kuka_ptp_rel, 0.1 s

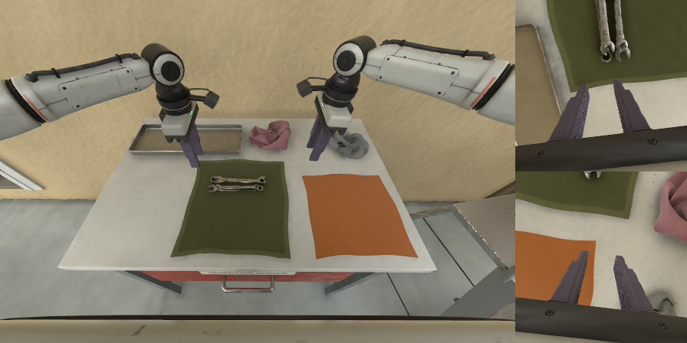R joints 90 31 -95 76 95 -82 -45, 552 -162 911, 0 9 -100, 100 0 0, 41. L joints 86 33 -89 81 87 -88 -42, 533 179 903, 0 0 -100, -100 0 0, 38. Torso joints 369. Base. Head 0 52. Camera 145 0 1331, 62 0 -79, 0 -100 0

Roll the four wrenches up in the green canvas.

R: PTP_REL {A1 0.08, A2 -3.05, A3 -0.33, A4 -2.38, A5 0.17, A6 -0.06, A7 0.66}
R: GRIP(37.6)
L: PTP_REL {A1 0.07, A2 -1.24, A3 0.03, A4 -2.31, A5 0.08, A6 -0.01, A7 -1.07}
SET_torso({t1 -1.0})
